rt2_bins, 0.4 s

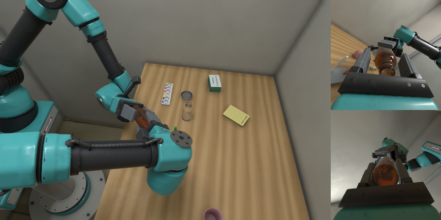R 659 -24 265, -35 89 -27, -54 -43 -72, 47. L 638 4 266, 74 -61 27, -60 -42 69, 70. Camera 726 -351 780, -2 60 -80, 100 4 1

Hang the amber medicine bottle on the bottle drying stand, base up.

0 148 102 129 124 126 128 153 109 154 127 128 128 128 0
